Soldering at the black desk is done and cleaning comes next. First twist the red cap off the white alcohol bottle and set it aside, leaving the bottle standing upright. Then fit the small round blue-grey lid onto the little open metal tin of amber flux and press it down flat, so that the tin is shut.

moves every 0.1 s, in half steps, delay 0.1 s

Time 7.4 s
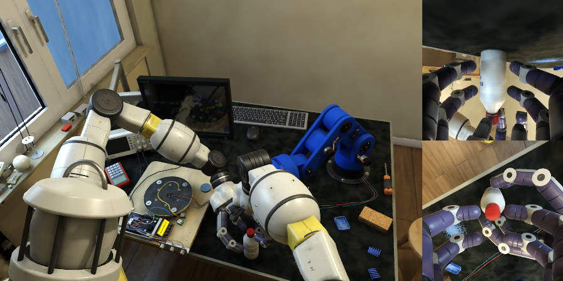C542 R517768425500600500430500571042t529466710i529533710m471533710r471467710e546670312 L511784423537544418591500541066t529546735i529455735m471455735r471545735e385679505

hold
Lt500495500i500505500m500505500r500495500
Lt500495500i500505500m500505500r500495500
Lt500495500i500505500m500505500r500495500
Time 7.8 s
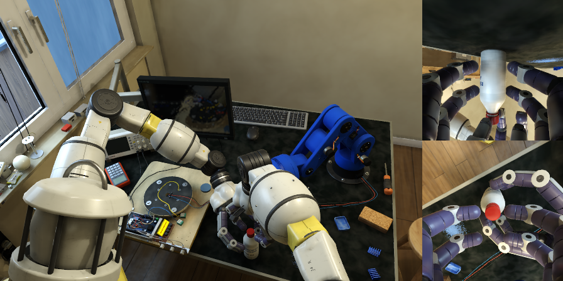C542 R517768425500600500430500571042t529466710i529533710m471533710r471467710e546670312 L511784423537544418591500541056t529541735i529459735m471459735r471541734e385679506

Lt500495500i500505500m500505500r500495500
Lt500495500i500505500m500501500r500501500
Lt500495500i500505500r500501500
Lt500501500i500505500
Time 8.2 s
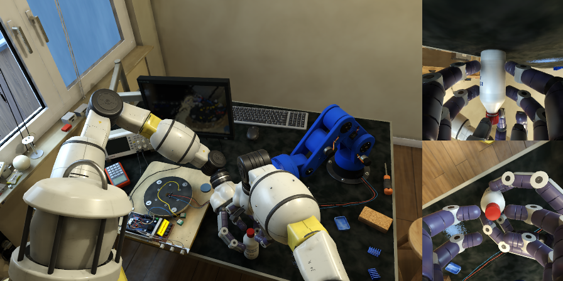C542 R517768425500600500430500571042t529466710i529533710m471533710r471467710e546670312 L511784423537544418591500541045t529535735i529465735m471462735r471538735e385679505

Lt500490497i500514496m500516496r500484496
Lt500479492i500529489m500532489r500468489
Lt500469488i500540482m500543483r500457483
Lt500471488
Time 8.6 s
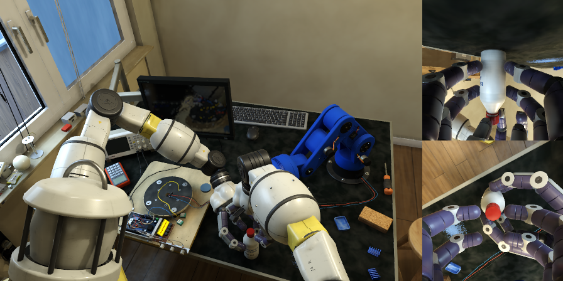C542 R517768425500600500430500571042t529466710i529533710m471533710r471467710e546670312 L511784423537544418591500541040t529534734i529468734m471464735r471537734e385679505

Lt500472489m500541483
Li500538484
hold
hold
